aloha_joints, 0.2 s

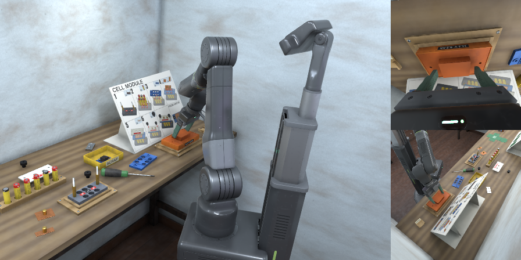R joints 61 25 94 20 44 -49, 284 -430 887, 36 -16 -92, 41 91 0, 90. Torso joints 342. Base. Camera 15 1059 1587, 12 -90 -41, -98 -17 8
[1.072, 0.435, 1.649, 0.349, 0.761, -0.863, 0.82, 0.342, 0.000, 0.000, 0.000]

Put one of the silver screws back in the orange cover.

[1.018, 0.393, 1.653, 0.297, 0.794, -0.773, 0.45, 0.342, 0.000, 0.000, 0.000]
